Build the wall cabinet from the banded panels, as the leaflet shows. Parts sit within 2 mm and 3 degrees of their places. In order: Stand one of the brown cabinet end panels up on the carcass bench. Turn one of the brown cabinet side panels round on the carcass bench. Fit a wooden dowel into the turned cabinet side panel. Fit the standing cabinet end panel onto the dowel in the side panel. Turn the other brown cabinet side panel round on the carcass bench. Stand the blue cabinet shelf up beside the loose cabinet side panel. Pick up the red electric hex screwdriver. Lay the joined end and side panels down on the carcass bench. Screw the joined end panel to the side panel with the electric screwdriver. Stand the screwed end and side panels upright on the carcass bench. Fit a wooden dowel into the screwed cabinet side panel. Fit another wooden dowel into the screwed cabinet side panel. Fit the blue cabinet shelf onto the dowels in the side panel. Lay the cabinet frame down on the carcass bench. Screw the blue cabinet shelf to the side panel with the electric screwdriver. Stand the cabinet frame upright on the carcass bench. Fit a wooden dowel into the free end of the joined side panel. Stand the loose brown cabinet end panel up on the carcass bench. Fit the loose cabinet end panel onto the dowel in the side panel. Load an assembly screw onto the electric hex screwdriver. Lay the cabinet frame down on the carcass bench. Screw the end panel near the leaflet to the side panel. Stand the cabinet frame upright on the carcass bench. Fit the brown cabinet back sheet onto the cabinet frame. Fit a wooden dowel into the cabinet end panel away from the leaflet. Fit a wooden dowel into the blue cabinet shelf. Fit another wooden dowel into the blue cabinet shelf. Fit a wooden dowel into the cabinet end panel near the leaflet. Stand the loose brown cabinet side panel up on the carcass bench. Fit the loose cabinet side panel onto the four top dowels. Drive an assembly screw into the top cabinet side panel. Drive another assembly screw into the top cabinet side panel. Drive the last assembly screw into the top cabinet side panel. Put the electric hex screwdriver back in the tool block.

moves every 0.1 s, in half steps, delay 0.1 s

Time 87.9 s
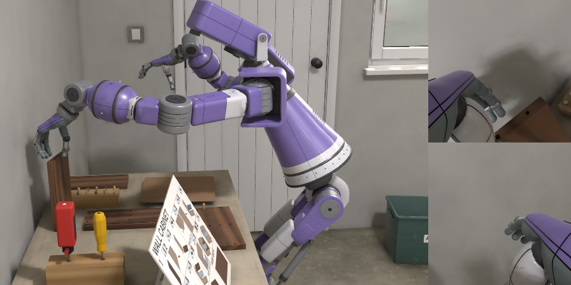C517 R440619835477597510411475538096t515473614i521620615m504621616r487622612e516630854 L378641671500600500596500473036t515479624i521428626m504428625r487427622e472603642

L500550500i500499500
L500550500
L500550500
L500544500
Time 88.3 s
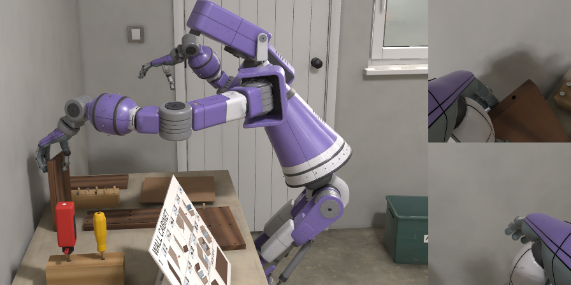C517 R440619835477597510411475538096t515473614i521620615m504621616r487622612e516630854 L378652671500600500596500473033t515477624i521429625m504429625r487428622e472607642

L500532500
L500518500
hold
hold
